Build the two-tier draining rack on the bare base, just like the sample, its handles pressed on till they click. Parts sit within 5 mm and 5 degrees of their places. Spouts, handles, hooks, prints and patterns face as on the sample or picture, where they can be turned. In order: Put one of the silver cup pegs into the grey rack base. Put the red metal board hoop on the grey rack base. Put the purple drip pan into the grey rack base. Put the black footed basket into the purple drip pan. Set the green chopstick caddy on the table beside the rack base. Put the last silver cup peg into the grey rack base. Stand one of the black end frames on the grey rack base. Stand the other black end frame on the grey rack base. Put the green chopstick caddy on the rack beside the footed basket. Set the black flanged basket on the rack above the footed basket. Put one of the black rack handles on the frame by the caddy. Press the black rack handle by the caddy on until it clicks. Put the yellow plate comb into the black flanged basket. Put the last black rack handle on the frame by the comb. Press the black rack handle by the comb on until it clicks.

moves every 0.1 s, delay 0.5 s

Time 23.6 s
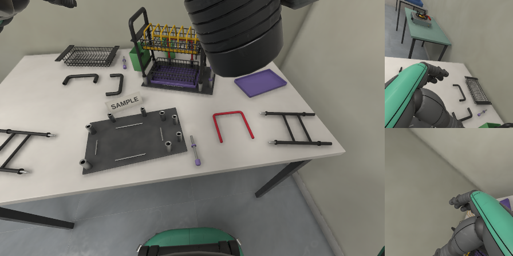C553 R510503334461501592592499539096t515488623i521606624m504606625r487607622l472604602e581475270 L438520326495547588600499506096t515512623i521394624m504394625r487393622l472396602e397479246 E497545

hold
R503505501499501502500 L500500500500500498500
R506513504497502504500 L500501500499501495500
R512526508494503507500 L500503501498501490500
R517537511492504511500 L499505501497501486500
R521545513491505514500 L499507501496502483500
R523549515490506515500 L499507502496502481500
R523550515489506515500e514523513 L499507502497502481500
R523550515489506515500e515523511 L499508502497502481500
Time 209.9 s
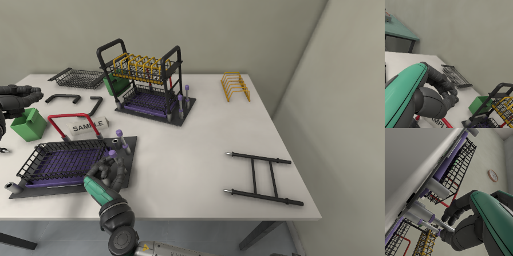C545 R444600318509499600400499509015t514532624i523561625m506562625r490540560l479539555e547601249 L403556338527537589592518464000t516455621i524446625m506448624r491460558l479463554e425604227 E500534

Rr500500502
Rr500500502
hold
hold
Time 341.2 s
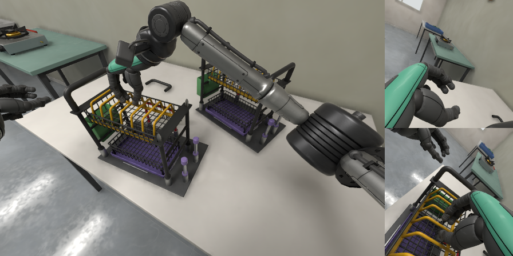C545 R459558338486599504408485537016t515531625i523562625m506562626r490540566l479539559e558550295 L403556337527537589591519464031t515476624i524431625m506430625r490459566l478461560e407596217 E500534

R488451485499510497500e481456497
R490457487499509497500e487453494
R493467490499507497500e491459493
R495476493499505499500e495468493
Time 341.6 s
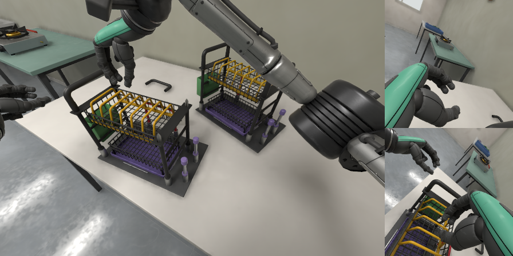C545 R459542336487599504410487543016t515531625i523562625m506562626r490540566l479539559e554540296 L403556337527537589591519464031t515476624i524431625m506430625r490459566l478461560e406596217 E500534

R497488496500503500500e498482496
hold
R501501500500500500500
hold
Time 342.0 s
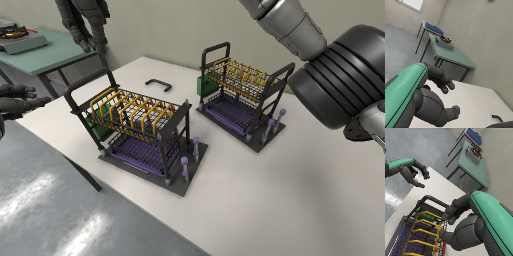C545 R454523330493600503417492555016t515531625i523562625m506562626r490540566l479539559e547522295 L403556337527537589592518464031t515476624i524431625m506430625r490459566l478461560e407596217 E500534

hold
hold
hold
hold
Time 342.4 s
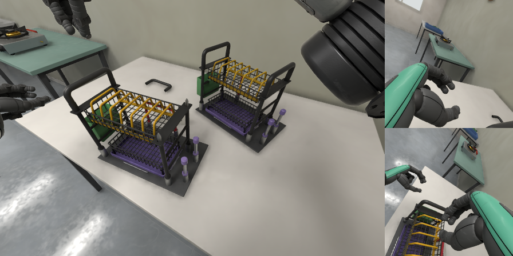C545 R453516327494600503419493559016t515531625i523562625m506562626r490540566l479539559e546513294 L403556337527537589592518464031t515476624i524431625m506430625r490459566l478461560e406596217 E500534

hold
B501503504
B505509516
B510519534
B515529551
B519537563
B521541570
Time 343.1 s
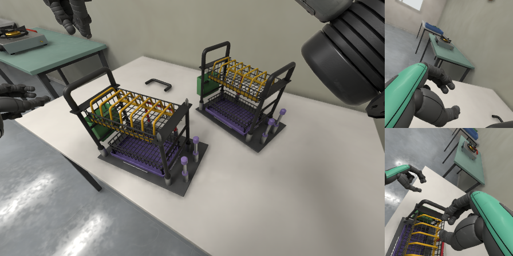C545 R453516327494600503419493559016t515531625i523562625m506562626r490540566l479539559e546513294 L403556337527537589591519464031t515476624i524431625m506430625r490459566l478461560e406595217 E500534

B520541571
B518538566
B516532556
B512523542
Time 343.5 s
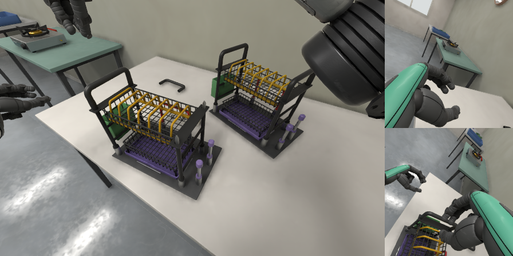C545 R453516327494600503419493559016t515531625i523562625m506562626r490540566l479539559e545514294 L403555337527537589591519464031t515476624i524431625m506430625r490459566l478461560e405596218 E500534

B507513524
B504505512
B509504516
B517509531
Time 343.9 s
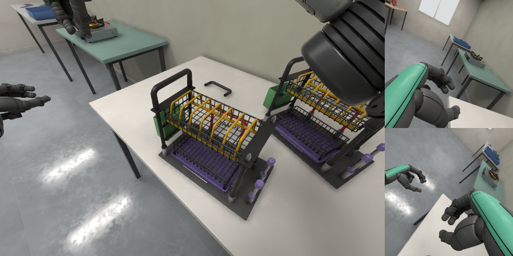C545 R453516327494600503419494559016t515531625i523562625m506562626r490540566l479539559e544513295 L403556336527537589592518464031t515476624i524431625m506430625r490459566l478461560e405595216 E500534

B527515547
B533520558
B537522566
B537523568
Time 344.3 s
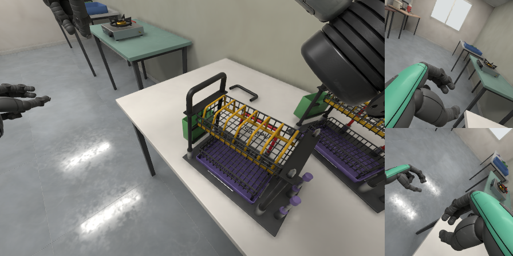C545 R453516327495600503419494559016t515531625i523562625m506562626r490540566l479539559e547513293 L403556336528537589591518464031t515476624i524431625m506430625r490459566l478461560e407595217 E500534

B535521564
B530518555
B523513543
B514508528
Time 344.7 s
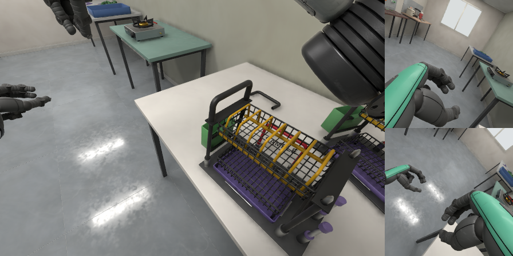C545 R453516327494600503419493559016t515531625i523562625m506562626r490540566l479539559e543514296 L403556336527537589592518464031t515476624i524431625m506430625r490459566l478461560e405595217 E500534

B507503513
B506500510
B513498519
B522498534
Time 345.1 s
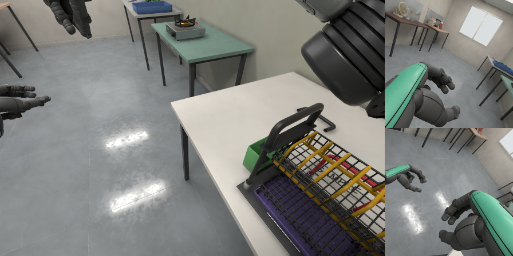C545 R453516327494600503419494559016t515531625i523562625m506562626r490540566l479539559e546513293 L403556336527537589591518464031t515476624i524431625m506430625r490459566l478461560e407595217 E500534

B530498546
B536498554
B539498559
B539498560
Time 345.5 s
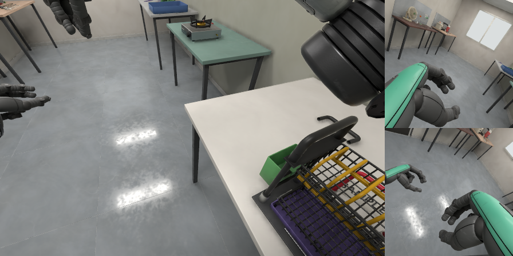C545 R453516327494600504419493559016t515531625i523562625m506562626r490540566l479539559e545514296 L403556337527537589591519464031t515476624i524431625m506430625r490459566l478461560e406596218 E500534

B537498558
B533498552
B528498543
B520498532
